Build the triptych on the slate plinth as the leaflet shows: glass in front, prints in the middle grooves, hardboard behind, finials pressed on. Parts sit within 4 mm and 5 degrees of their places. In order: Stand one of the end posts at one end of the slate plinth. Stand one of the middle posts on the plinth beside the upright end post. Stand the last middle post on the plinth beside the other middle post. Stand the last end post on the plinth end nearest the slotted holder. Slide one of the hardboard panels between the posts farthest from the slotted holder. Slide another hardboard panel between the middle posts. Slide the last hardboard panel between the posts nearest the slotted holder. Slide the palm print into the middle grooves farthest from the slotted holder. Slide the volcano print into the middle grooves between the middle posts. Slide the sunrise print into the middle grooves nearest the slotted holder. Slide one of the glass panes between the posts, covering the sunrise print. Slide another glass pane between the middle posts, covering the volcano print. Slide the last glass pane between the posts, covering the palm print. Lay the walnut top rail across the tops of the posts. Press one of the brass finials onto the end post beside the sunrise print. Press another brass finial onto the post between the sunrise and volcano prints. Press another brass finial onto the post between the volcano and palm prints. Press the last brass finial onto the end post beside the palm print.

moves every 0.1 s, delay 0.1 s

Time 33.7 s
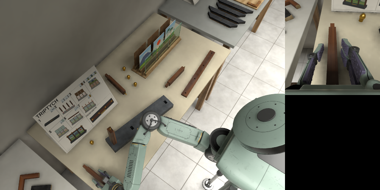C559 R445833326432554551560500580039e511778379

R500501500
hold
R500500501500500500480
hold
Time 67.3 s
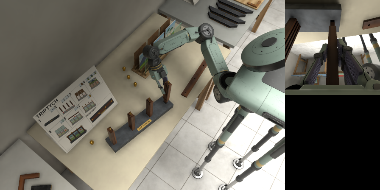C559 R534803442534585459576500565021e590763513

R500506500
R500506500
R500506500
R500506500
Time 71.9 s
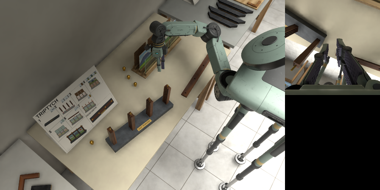C559 R528795478509594468534527590019e603770522

B512464500
B513460500
B514458499
B514458499
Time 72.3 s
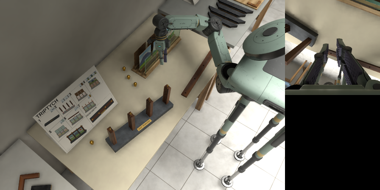C559 R533795492509594468534527590019e608770536

B514458500
B514460500
B513462500
B511466500
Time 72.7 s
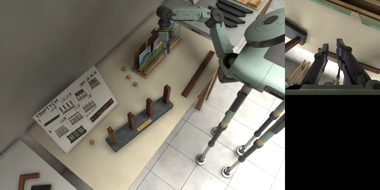C559 R538795509509594468535527590019e613770553

B510470500
B508476500
B506483500
B503490500
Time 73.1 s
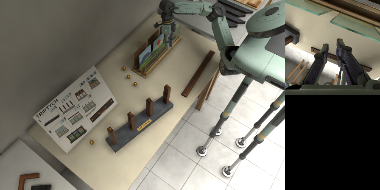C559 R543795522509594468535527590019e618770566

hold
hold
hold
hold
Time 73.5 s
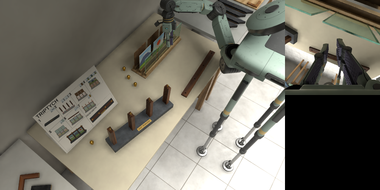C559 R543795525509594468535527590019e618770568

hold
R502497503501498502500
R505492506502495504500
R508485512504491507500
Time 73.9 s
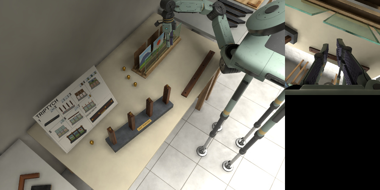C559 R544795525509595469533527590019e619770568

R511480516505488509500e518489499
R512478519506486511500e525483497
R512478521506485512500e525489499
R510478523505484512500
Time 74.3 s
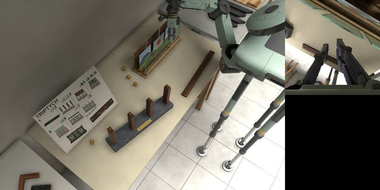C559 R548788531501597476516524596019e626766568

R508480525503485512500e521500501
R507482526503485513500e524497499
R505483527502485513500e522501500
R503486529502485513500e520501500
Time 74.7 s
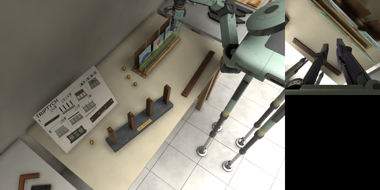C559 R551779541488597480491519598019e635765568

R500490531501485513500e517507502
R497495532500485513500e513512504
R495499532499484513500e511513504
R493504531498485513500e507517505
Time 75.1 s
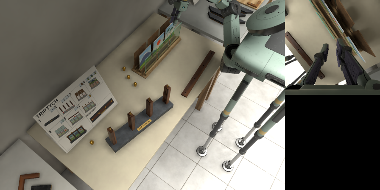C559 R552775553474594478467513593019e642768569

R492508530497485513500e506518505
R490512529497485513500e503519505
R490515527496485513500e499523506
R490518525495485513500e494529507
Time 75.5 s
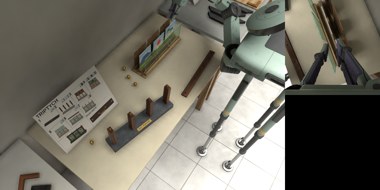C559 R548777566464587467445509583019e644774571

R490520524495485513500
R490522521495486512500
R491521519494487510500
R493517514495489508500
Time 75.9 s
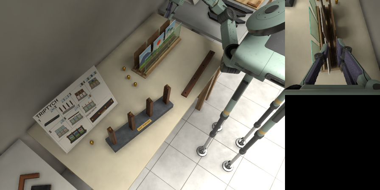C559 R544785576457577453428503569019e640787574

R496512509497493505500
R498505504499497503500
R499501502500499501500
R500500500
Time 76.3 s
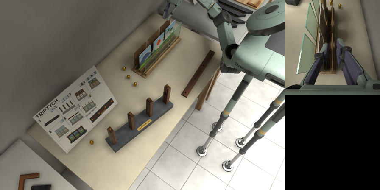C559 R542791580457571444420500561019e636793575

hold
hold
R500504500
R500509501
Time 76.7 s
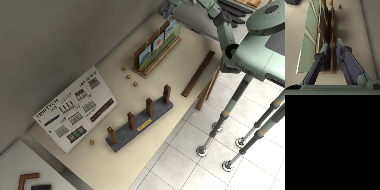C559 R542791580457571444420500560019e636793575

R500515501
R500518500
R500515500
R500509500
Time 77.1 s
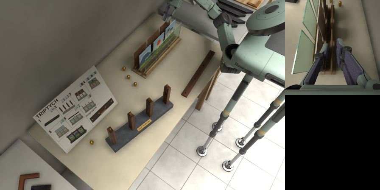C559 R542796580457571444420500560019e637796575

R500504500
hold
hold
R500499500500500500480
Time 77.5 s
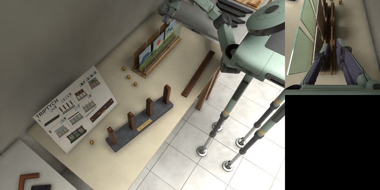C559 R542799580457571444420500560019e638798575

hold
hold
hold
hold
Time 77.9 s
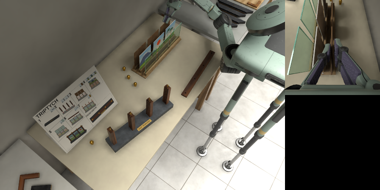C559 R542798580457571444420500560004e638798575

hold
hold
hold
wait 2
R500496500
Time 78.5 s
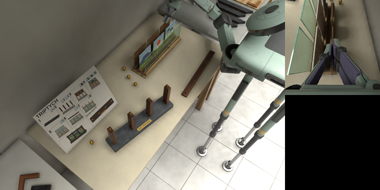C559 R542798580457571444420500560002e638798575

R500491500
R500480500
R500470500
R500458500
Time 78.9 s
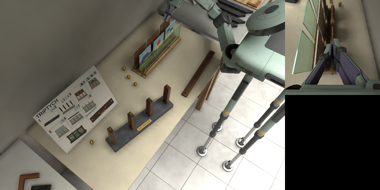C559 R542793580457571444420500560002e637795575

R500450500e491457495
R499445499e489452492
R500445500e485456490
R499445499
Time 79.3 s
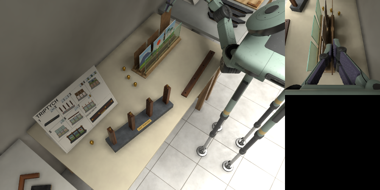C559 R542772580457571444420500560002e632780573

R499446497
R495456487500501500500
R491469477
R486486464500501500500
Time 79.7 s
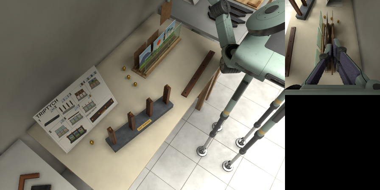C559 R541753577457571444421500561002e624765568

R483497453499501500500
R481502448499502501500
R481502448499502501500
R479502447499502501500
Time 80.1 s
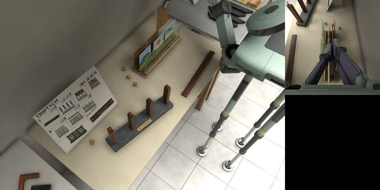C559 R534751558456571445422500563002e626765568

R479502448e493503501
R479501448499502501500e490502500
R479500447e489497497
R479499448499502500500
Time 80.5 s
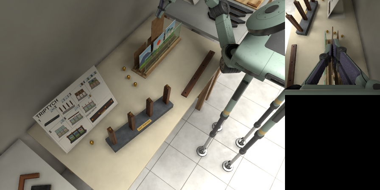C559 R525751537454570446424500565002e624765568

R478499448499502500500
R478498449
R478498448500502501500e478493492
R478497448500502501500e471498491
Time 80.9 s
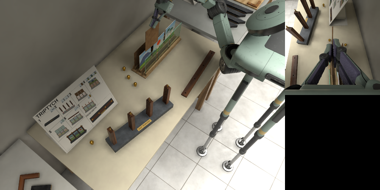C559 R516750515453570446425500566002e618761565

R478497448499502501500e467499489
R477497447499502501500e463501487
R478496448499502501500e462500484
R478496448499502501500e459502481
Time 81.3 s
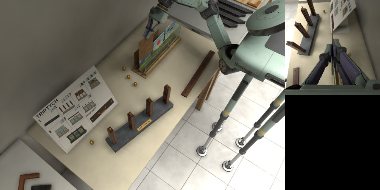C559 R507749494451569447427500568002e604760560

R479496449e462499478
R479495449500502501500e461499474
R479495447500502501500e459501470
R479495447499502501500e461501468
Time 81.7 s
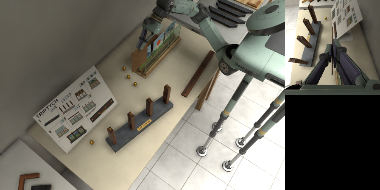C559 R498747473449569448428500570002e588760551

R480496448499502501500e465500466
R481495447499502501500e467498462
R482495448500502501500e469499460
R482495447500502501500e470499457
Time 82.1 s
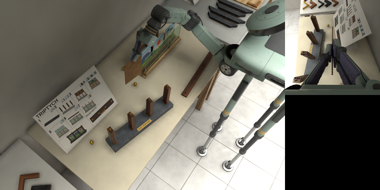C559 R490746451448568449430500571002e572759536

R482495446500502501500e471501453
R483496447500502501500e476500452
R485496447499502501500e481498452
R486495445499502501500e483499447
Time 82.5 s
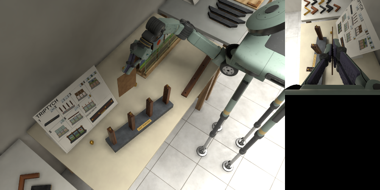C559 R483744429447568450432500573002e561759517

R486496446499502502500e487498448
R487497445500502501500e494494447
R488498447500503501500e498493447
R491498451e499499449
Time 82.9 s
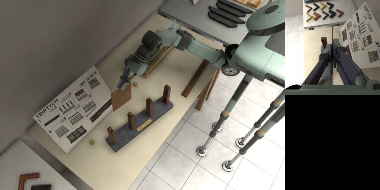C559 R478743406445568451434500575002e555757495

R493502457499502501500e499503456
R494508472
R497512487
R498511497
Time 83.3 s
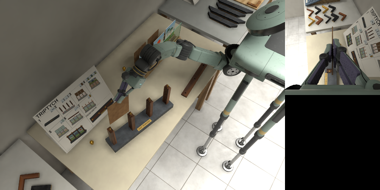C559 R475744391443567452436500576002e555757477

R499509500
R500505500
hold
hold
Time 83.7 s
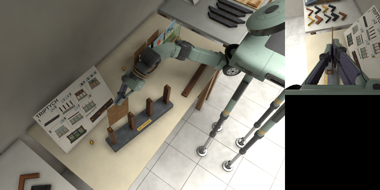C559 R475748391443567452435500576002e554760478

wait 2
R500502499500500501500
R501504498
R501506498
R500506499
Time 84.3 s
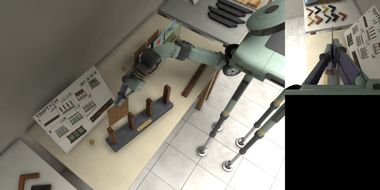C559 R475748390443567452435500576002e554760479

R500505501
R502503502
R502503502
R501504500
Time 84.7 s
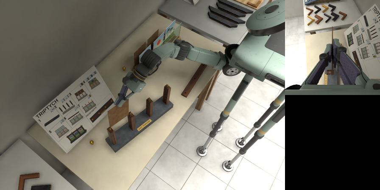C559 R475750390443566452435499576002e553761480

R500506500
R500506500
R500504500
hold
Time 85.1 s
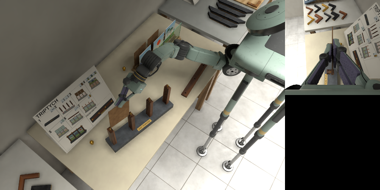C559 R476752390443566452435500576002e552763482

R500500500
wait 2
R499504499501500499500
R497510498502500498500
R495521497502500498500
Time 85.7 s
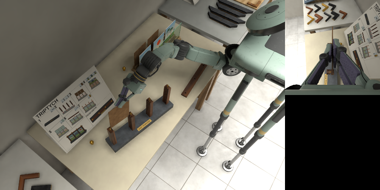C559 R475753390443567452435500576002e552763481

R495530496502500497500
R496538497502500498500
R498541498
R499541500
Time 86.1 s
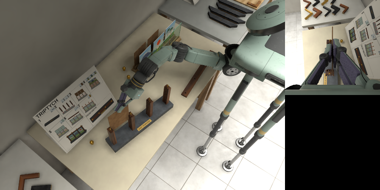C559 R474765389445570454435499576002e550767481

R500542501500500499500
R500540501e494526513
R500536500
R500528500
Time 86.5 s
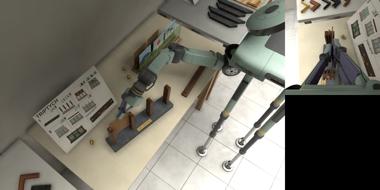C559 R474781389446571455435499576002e547777487

R500520500
R500512500
R500507500
hold
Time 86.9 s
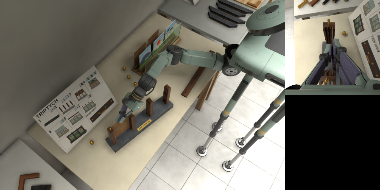C559 R473791389446571455435500576002e546783490

hold
R500500500
hold
R500500500500500500510
R500500500500500500507
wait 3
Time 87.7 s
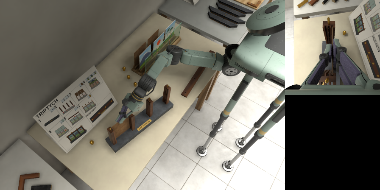C559 R473791389446571455435500576004e546783490

hold
hold
R500496500
R500490501
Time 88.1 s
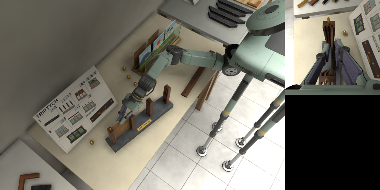C559 R473791389446571455435500576013e546783490

R502480506
R503472513501500500507
R505468526501499499500
R507468537501498499500
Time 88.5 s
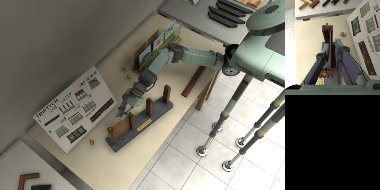C559 R474783392446571455435499576014e547779490

R509470545501498499500
R510472546501498499500
R510474549502498498500
R511477550502498498500e508495528
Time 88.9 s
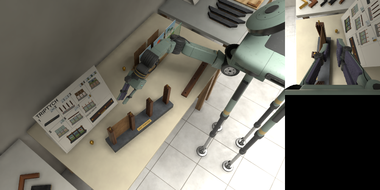C559 R478770410448572454433499575020e550774502

R512479552502498498500e510497531
R512482551502498498500
R512484552502498498500
R514487553501498498500
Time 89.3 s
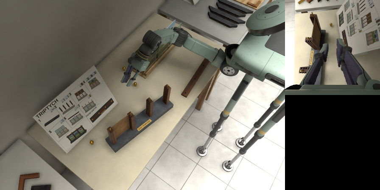C559 R483762431451574455431499573020e554772515

R514490555501498498500
R515493555502498498500e515505531
R515496555502497498500
R515499553502497498500
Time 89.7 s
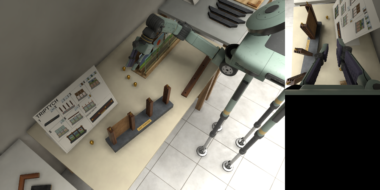C559 R489758453453576455429499571020e561773529

R515502554502498498500
R516504555502498498500
R516507554
R516509554501498498500e526509530
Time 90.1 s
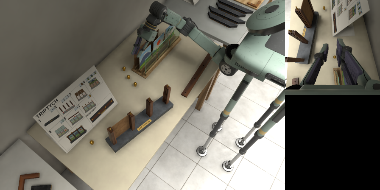C559 R495759475456578455427499568020e568776541

R516512552502498498500e528507529
R517514553502498498500e531507529
R516516551502498498500e533504527
R516518552501498498500e532509525
